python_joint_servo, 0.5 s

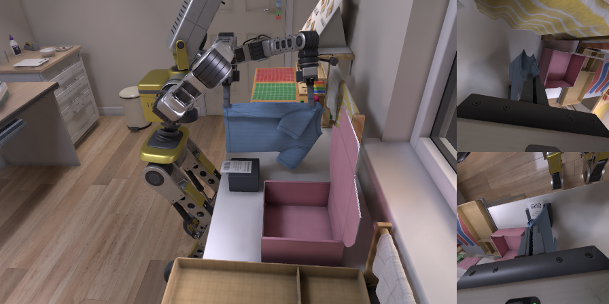R joints 134 30 -90 127 -44 104 -87, 233 -133 307, -1 -32 -95, -3 95 -32, 4. L joints 105 -8 -78 46 100 -87 57, 527 -125 306, 12 -36 -93, -1 -93 36, 4. Torso joints 334. Base. Camera 442 -1194 810, -17 82 -55, 99 16 -6
right.servo_j([2.336, 0.524, -1.571, 2.209, -0.775, 1.820, -1.517])
right.gripper.move(0.004)
left.servo_j([1.839, -0.132, -1.354, 0.795, 1.750, -1.511, 0.987])
left.gripper.move(0.004)
torso.move(0.334)
base.move(0.000, 0.000, 0.000)

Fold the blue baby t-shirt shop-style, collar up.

right.servo_j([2.379, 0.525, -1.586, 2.181, -0.744, 1.845, -1.550])
right.gripper.move(0.003)
left.servo_j([1.860, -0.151, -1.341, 0.757, 1.756, -1.520, 0.976])
left.gripper.move(0.002)
